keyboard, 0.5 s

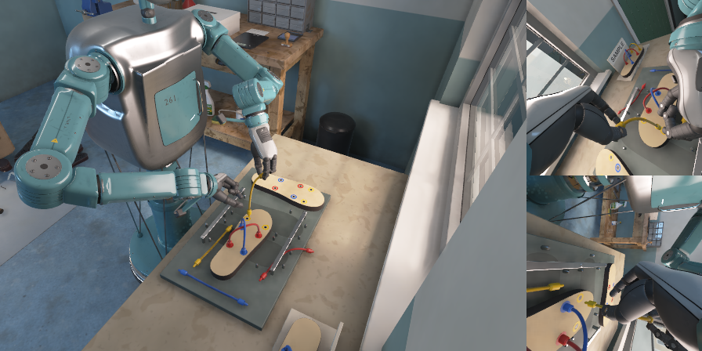R -47 696 691, 69 72 1, -6 4 100, 10, tips 15 30 124, 15 66 126, 6 44 74. L 19 616 719, 0 100 0, -55 0 84, 2, tips 16 -34 125, 16 -58 126, 6 -44 68. Base. Camera 817, 2 65 76, 100 -3 0

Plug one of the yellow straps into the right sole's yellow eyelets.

R> d23 f23 k2 l1 L> x2 thumb -2 0 -1
